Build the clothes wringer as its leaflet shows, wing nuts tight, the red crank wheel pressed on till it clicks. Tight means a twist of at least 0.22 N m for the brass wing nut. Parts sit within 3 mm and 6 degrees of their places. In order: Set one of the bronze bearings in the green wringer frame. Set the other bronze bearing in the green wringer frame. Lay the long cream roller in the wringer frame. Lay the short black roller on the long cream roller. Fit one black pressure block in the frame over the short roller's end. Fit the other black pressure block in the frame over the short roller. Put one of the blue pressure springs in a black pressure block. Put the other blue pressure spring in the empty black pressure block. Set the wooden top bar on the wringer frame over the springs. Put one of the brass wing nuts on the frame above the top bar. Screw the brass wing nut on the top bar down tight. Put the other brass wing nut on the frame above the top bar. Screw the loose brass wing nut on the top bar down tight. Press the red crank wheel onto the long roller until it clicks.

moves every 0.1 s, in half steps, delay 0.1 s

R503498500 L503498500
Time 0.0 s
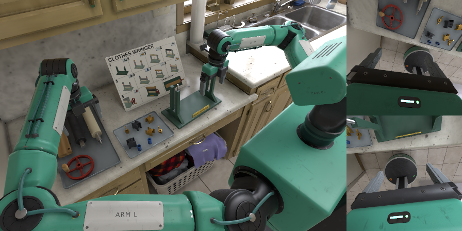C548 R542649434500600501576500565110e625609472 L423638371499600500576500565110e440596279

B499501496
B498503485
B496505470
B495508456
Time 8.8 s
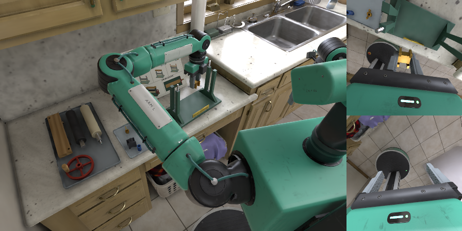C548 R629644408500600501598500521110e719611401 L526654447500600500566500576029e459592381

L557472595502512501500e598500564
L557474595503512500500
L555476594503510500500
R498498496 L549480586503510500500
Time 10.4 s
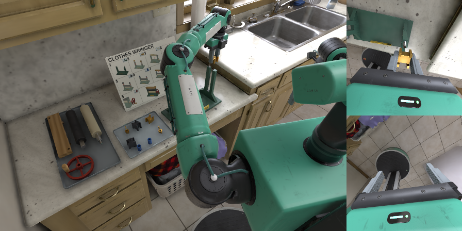C548 R629644408500600501598500521110e719611401 L550650485500600500576500565029e502598404

L498534496500500500500e502522507
L498524496e503518505
L500516497e505514504
L498514496e505510504
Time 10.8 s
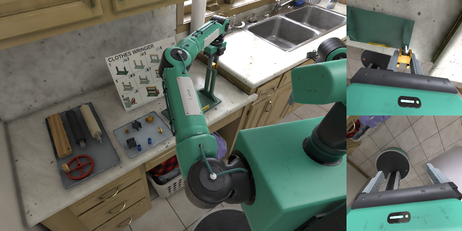C548 R629644408500600501598500521110e719611401 L550658485500600500576500565029e501602405

L498510496
hold
hold
hold
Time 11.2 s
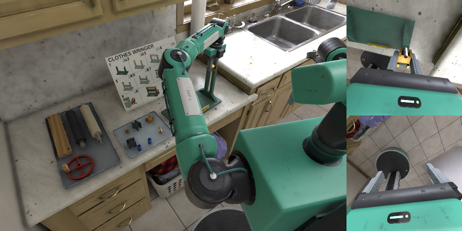C548 R629644408500600501598500521110e719611401 L550660485500600500576500565029e500603405

hold
hold
L497496495
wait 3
L498512496502500501508
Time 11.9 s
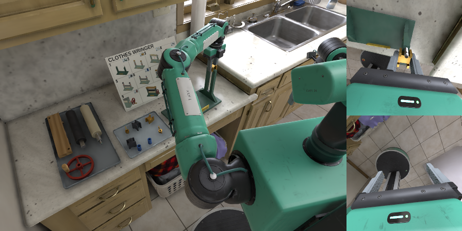C548 R629644408500600501598500521110e719611401 L550660485500600500576500565029e500603405

L500526497505500504500
L498524496511500509500
L497512497519500515500
L497502497525500520500
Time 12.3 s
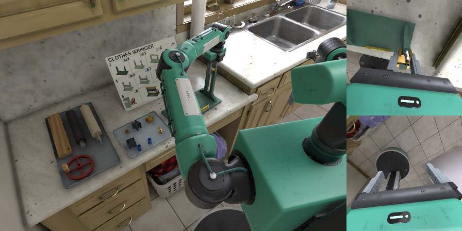C548 R629644408500600501598500521110e719611401 L550665485496600505576500565029e499604405

L497504497528500526500
L497508497530500527500e509472495
L498512499529500524500e514474496
L498514499529500524500e518476497
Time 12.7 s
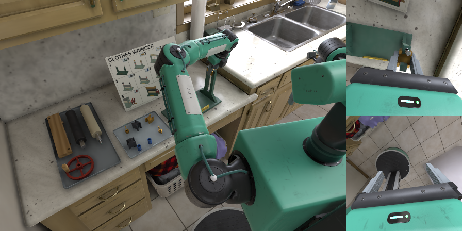C548 R629644408500600501598500521110e719611401 L549666485478594525577500564029e498598403

L497514497529500524500
L498514499529500524500
L500516497528500526500
L498522496528500526500
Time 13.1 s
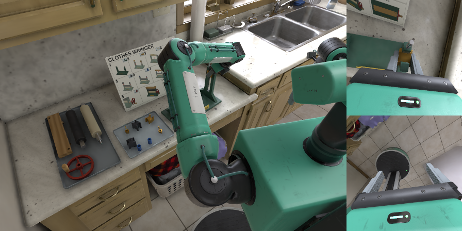C548 R629644408500600501598500521110e719611401 L549670486463582544577500564029e502593403

L498524496528500526500
L497528497529498524500e538522513
L498530496529498524500e530542517
L498536496522500518500e515556517
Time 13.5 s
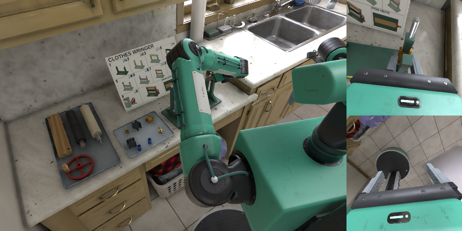C548 R629644408500600501598500521110e719611401 L549675486450563560576500564029e509594404

L499544494511500512500e503564515
L499550494503500503500
L499556494497500497500
L499552494
